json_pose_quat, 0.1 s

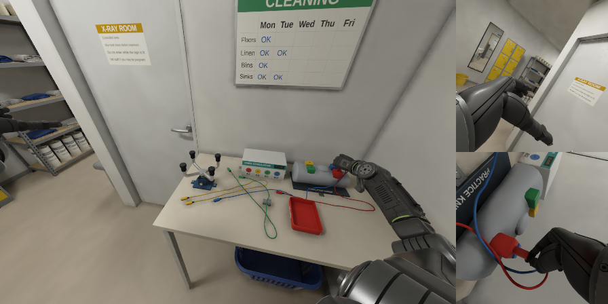R 394 -810 147, 29 -84 -47, 95 32 0, 0, tips 6 41 100, 15 38 103, 6 37 55, -9 36 48, -19 35 44. L 579 176 493, 86 -48 -18, -51 -83 -23, 81, tips 13 10 103, 18 -89 104, 3 -89 105, -11 -90 102, -24 -88 86. Base. Head -28 33. Camera 132 -41 605, 74 -39 -55, -47 -88 0
{"right": {"position": [0.394, -0.810, 0.147], "rotation": [0.420, 0.499, 0.696, -0.299], "gripper": 0.000, "thumb": [0.006, 0.041, 0.100], "index": [0.015, 0.038, 0.103], "middle": [0.006, 0.037, 0.055], "ring": [-0.009, 0.036, 0.048], "little": [-0.019, 0.035, 0.044]}, "left": {"position": [0.579, 0.176, 0.493], "rotation": [0.089, 0.716, -0.279, 0.634], "gripper": 0.081, "thumb": [0.013, 0.010, 0.103], "index": [0.018, -0.089, 0.104], "middle": [0.003, -0.089, 0.105], "ring": [-0.011, -0.090, 0.102], "little": [-0.024, -0.088, 0.086]}, "base": [0.000, 0.000, 0.000], "head": [-0.488, 0.575]}

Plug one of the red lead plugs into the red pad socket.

{"right": {"position": [0.393, -0.810, 0.148], "rotation": [0.419, 0.498, 0.697, -0.299], "gripper": 0.015, "thumb": [0.013, 0.019, 0.105], "index": [0.012, 0.059, 0.105], "middle": [0.006, 0.037, 0.060], "ring": [-0.009, 0.034, 0.054], "little": [-0.018, 0.033, 0.049]}, "left": {"position": [0.578, 0.174, 0.494]}, "head": [-0.485, 0.578]}
